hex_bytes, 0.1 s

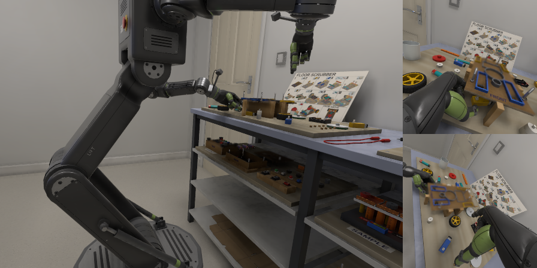R 351 -89 899, 0 100 0, 32 0 95, 72, tips 15 -12 123, 15 105 124, 6 43 74, -10 40 66, -21 38 60. L 206 85 1113, 72 58 -38, -53 10 -84, 20, tips 15 -23 124, 15 -71 125, 6 -43 74, -10 -40 66, -21 -39 60. Base. Camera 957, 1 20 98, 100 -6 0

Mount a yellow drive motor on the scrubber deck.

8008008008008008004128008008008008008008008008008008008008008008008087FE826800800800CC5800800800800800800800800800800800800800800800800800800
